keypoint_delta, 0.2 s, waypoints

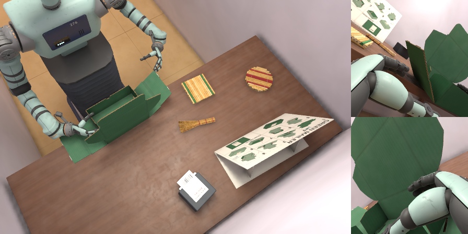R -315 1188 446, 80 10 59, 60 -17 -78, 81, tips 19 -11 102, 18 83 105, 4 83 105. L -102 1236 788, -69 0 -73, -72 14 68, 81, tips 20 5 105, 18 -90 104, 3 -91 105. Base. Camera 2051, 3 93 37, 100 -3 0

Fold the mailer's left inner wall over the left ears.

R500506500503498496497499503t489495497i500499500m496500499 L502501497504500498498501504t493498500i500504502m500505500 B500500500
